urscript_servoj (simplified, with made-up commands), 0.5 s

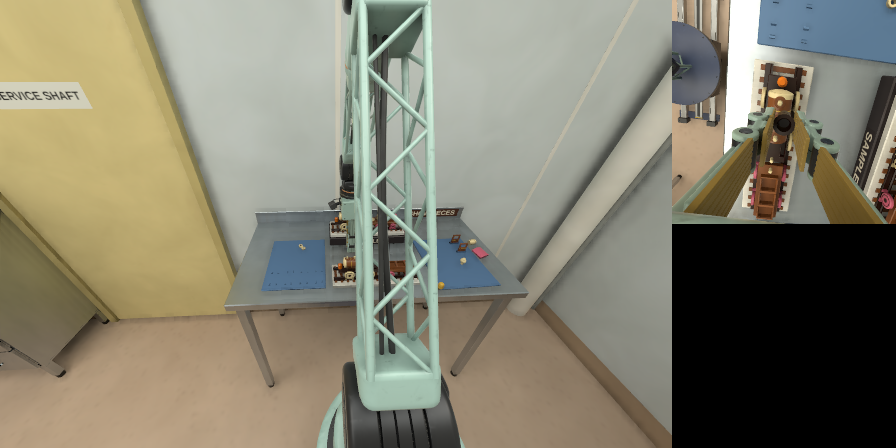R joints 52 29 124 -2 27 -89, 403 -488 1087, 0 -2 -100, 62 -78 2, 26. Torso joints 244. Base. Camera 31 139 1691, 48 -67 -57, -81 -58 0
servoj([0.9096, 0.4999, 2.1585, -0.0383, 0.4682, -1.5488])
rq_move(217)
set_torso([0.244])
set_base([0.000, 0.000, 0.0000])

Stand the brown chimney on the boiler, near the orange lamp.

servoj([0.8965, 0.5127, 2.1724, -0.0051, 0.4548, -1.5647])
rq_move(222)
set_base([0.000, 0.000, -0.0001])
